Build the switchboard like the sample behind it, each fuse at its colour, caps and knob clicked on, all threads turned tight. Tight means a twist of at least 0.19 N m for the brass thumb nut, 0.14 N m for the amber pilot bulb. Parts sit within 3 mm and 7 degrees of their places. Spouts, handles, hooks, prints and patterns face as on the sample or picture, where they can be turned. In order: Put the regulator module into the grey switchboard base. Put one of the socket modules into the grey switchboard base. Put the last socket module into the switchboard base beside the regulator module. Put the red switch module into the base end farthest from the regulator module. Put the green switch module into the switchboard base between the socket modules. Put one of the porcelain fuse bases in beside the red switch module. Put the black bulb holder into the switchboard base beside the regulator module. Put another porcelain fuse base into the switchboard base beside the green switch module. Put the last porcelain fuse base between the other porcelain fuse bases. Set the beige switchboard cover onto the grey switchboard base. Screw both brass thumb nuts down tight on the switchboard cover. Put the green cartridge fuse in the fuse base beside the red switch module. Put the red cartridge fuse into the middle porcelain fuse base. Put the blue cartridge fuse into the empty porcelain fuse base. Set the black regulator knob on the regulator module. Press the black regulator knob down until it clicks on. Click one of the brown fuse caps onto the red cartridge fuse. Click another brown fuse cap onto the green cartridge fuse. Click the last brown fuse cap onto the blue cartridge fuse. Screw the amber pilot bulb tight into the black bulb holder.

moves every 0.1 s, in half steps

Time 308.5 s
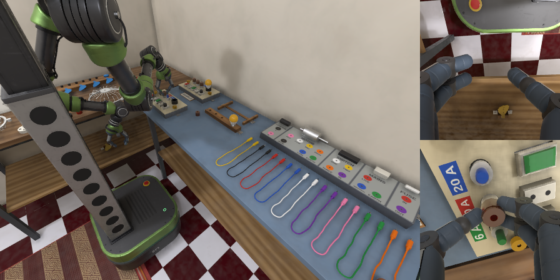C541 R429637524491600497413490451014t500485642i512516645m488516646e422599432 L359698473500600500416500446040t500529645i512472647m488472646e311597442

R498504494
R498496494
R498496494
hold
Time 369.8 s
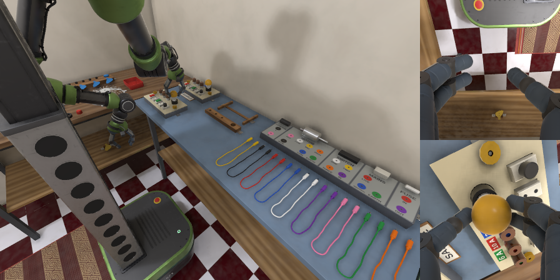C541 R447630505480598492409478464036t500473645i512526646m488527646e447555416 L386668439500600500416500446040t500529645i512472647m488472646e338567407

R499498492500558500500
R500498489500594500500
R499498487500620500500
R499498487500638500500
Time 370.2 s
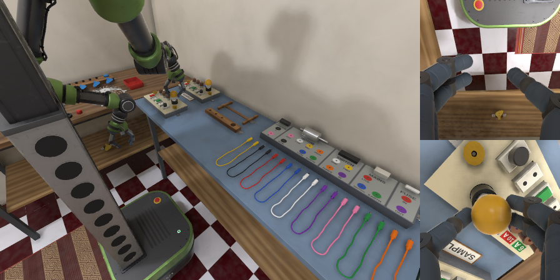C541 R446630504478598501403478503036t500473645i512526646m488527647e446553418 L386668439500600500416500446040t500529645i512472647m488472646e338567407

R498496488500644500500
R498496488497646499500
R498496488497646499500
R496496489498648501500
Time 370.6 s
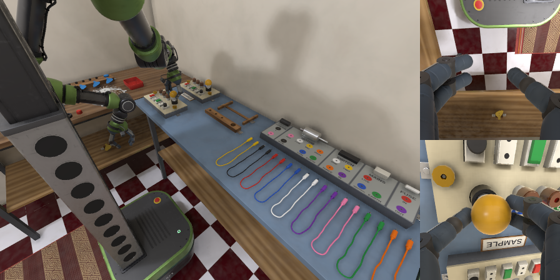C541 R446630504485598516432478570036t500473645i512526646m488527647e447548423 L386668439500600500416500446040t500529645i512472647m488472646e338567407

R496496489500648500500
R496496489500648500500
R494496490500646500500
R495496491500646500500
